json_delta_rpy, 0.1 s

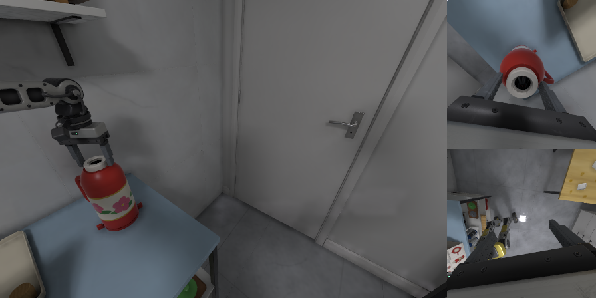R 345 -397 530, 0 0 -100, 0 -100 0, 110. L 423 519 264, 0 0 -100, -33 95 0, 76. Base. Head 16 31. Camera 126 25 564, 82 24 -52, 28 -96 0

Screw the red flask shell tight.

{"left": {"position": {"x": 0.0, "y": -0.1, "z": 0.6}, "rotation": {"roll": 0.0, "pitch": 0.0, "yaw": 2.7}}}
